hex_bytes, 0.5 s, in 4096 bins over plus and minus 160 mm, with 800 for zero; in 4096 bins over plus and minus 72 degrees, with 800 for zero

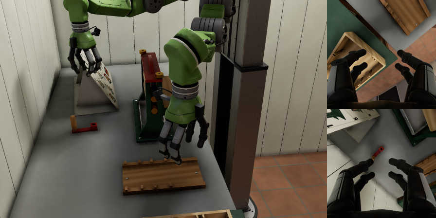R -290 502 1200, 0 100 1, 86 0 -51, 34, tips 18 -25 146, 18 24 146, -18 25 146, -18 -25 146. L 44 506 709, 0 100 0, 65 0 76, 70, tips 19 43 146, 18 -43 146, -18 -43 146, -18 43 146. Base. Camera 763, -1 49 87, 100 1 0

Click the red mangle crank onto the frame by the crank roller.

81A7EFE027FF802806BBB800800800800800800800800800800800800800800800800800800704800800800800800800800800800800800800800800800
